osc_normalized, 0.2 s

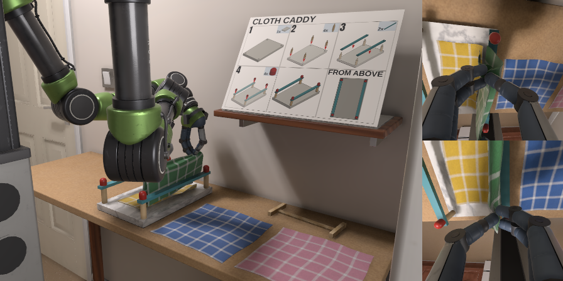R 375 47 165, 0 9 -100, -1 -100 -9, 0, tips 0 1 142, 12 13 145, -12 15 145. L 571 29 165, 0 -9 -100, -1 -100 9, 0, tips 0 -3 142, 12 -16 145, -12 -16 146. Base. Camera -353 -702 501, 79 57 -24, 59 -81 1

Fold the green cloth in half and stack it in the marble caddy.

[0.001, -0.002, -0.001, 0.000, 0.000, 0.000, 0.99, 0.000, 0.000, 0.000, 0.000, 0.000, 0.000, 0.000, 0.000, 0.000, 0.000, 0.000, 0.000, 0.000, 0.000, 0.000, 1.00, 0.000, 0.000, 0.000, 0.000, 0.000, 0.000, 0.000, 0.000, 0.000, 0.000, 0.000, 0.000]
